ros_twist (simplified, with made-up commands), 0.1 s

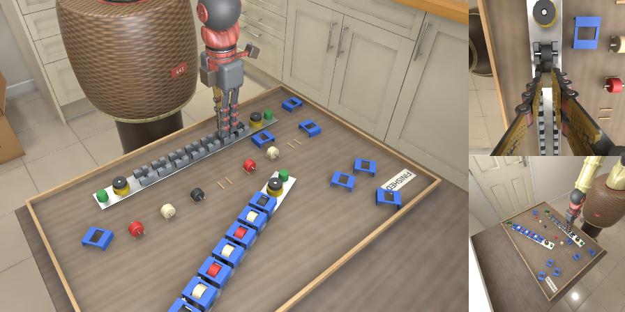R 468 -113 58, -1 0 -100, 97 -23 -1, 15. Base. Camera 940 -641 599, -48 57 -67, 78 63 -2

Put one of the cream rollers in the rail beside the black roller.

twist: {linear: {x: 0.008, y: -0.004, z: 0.001}, angular: {x: 0.00, y: 0.00, z: 0.00}}
gripper: {position: 0.030}
cmd_vel: {linear: {x: 0.000, y: 0.000}, angular: {z: 0.00}}
